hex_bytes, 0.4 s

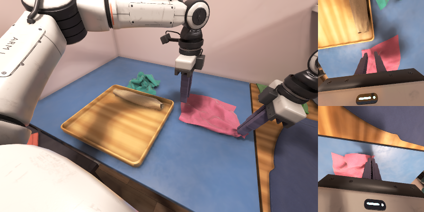R 280 354 273, -23 97 11, -43 1 -90, 2. L 100 309 398, 5 100 -1, 43 -1 90, 25. Base. Head 32 42. Camera 397, 0 67 74, 100 0 0

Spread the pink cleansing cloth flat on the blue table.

85B8777EB7F68207EBF9B77A7AA81B8127FF7FECD0800800800800800
